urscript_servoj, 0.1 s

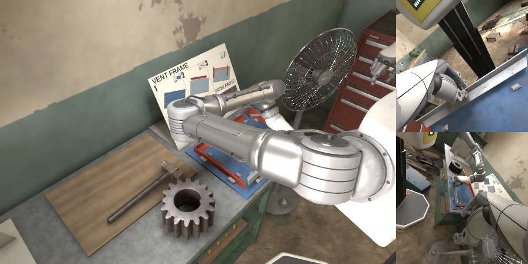R joints 107 128 -107 135 131 -63 -56, 345 -432 263, 0 0 -100, 31 95 0, 31, tips 13 18 134, 16 83 136, 7 47 80, -11 44 71. L joints 69 29 -77 108 116 -77 -81, 386 -26 61, -12 -3 -99, 97 23 -12, 0, tips 17 -43 134, 26 -57 135, 7 -57 135, -11 -47 60. Torso joints 781. Base. Camera -77 603 834, 63 -38 -68, -52 -86 0
servoj([1.8715, 2.2365, -1.8655, 2.3518, 2.2796, -1.1006, -0.9743]) # right
rq_move(178) # right
set_thumb([0.013, 0.018, 0.134]) # right
set_index([0.016, 0.083, 0.136]) # right
set_middle([0.007, 0.047, 0.080]) # right
set_ring([-0.011, 0.044, 0.071]) # right
servoj([1.2104, 0.5068, -1.3438, 1.8903, 2.0196, -1.3466, -1.4165]) # left
rq_move(255) # left
set_thumb([0.017, -0.043, 0.134]) # left
set_index([0.026, -0.057, 0.135]) # left
set_middle([0.007, -0.057, 0.135]) # left
set_ring([-0.011, -0.047, 0.060]) # left
set_torso([0.781])
set_base([0.000, 0.000, 0.0000])

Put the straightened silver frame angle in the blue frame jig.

rq_move(177) # right
set_thumb([0.013, 0.017, 0.135]) # right
servoj([1.2071, 0.5122, -1.3447, 1.8973, 2.0101, -1.3369, -1.4115]) # left
set_thumb([0.018, -0.064, 0.125]) # left
set_index([0.023, -0.046, 0.130]) # left
set_middle([0.006, -0.047, 0.129]) # left
set_base([0.000, 0.000, -0.0001])
